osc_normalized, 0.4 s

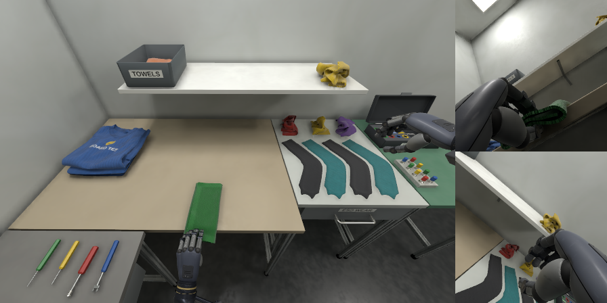R 501 -429 361, 47 10 -88, 86 16 48, 27, tips 15 26 124, 21 67 125, 4 67 125, -12 68 121, -28 69 110. L 392 99 9, 96 -8 -27, -27 2 -96, 13, tips 15 -30 125, 21 -57 126, 4 -58 126, -13 -57 122, -28 -61 109. Base. Head 0 43. Camera 133 0 665, 73 0 -68, 0 -100 0

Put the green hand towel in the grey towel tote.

[0.000, 0.000, 0.000, 0.000, 0.000, 0.000, 0.45, 0.000, 0.000, 0.000, 0.000, 0.000, 0.000, 0.000, 0.000, 0.000, 0.000, 0.000, 0.000, 0.000, 0.000, 0.000, 0.000, 0.000, 0.000, 0.000, 0.000, 0.000, 1.00, 0.003, -0.038, -0.004, 0.001, 0.048, -0.013, 0.000, 0.045, -0.003, -0.001, 0.048, -0.004, -0.001, 0.038, 0.000, 0.000, 0.000, 0.000, 0.000, 0.000]
